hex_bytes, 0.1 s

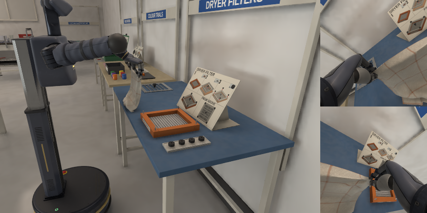R -130 293 1333, 18 98 -1, 98 -18 -1, 0, tips 14 43 124, 22 54 127, 3 43 124, -12 47 122, -28 49 109. L -214 293 1573, 17 98 6, -93 18 -33, 0, tips 14 -43 124, 22 -50 126, 4 -52 126, -13 -47 122, -28 -48 110. Base. Camera 1388, 0 36 93, 100 0 0

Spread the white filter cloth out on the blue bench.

83C88C8E68237FC808FEB80080080080080080080080080080080080080080080080B7678DA7EC8027FEFFF800800800800800800800800800800800800800800800800800800
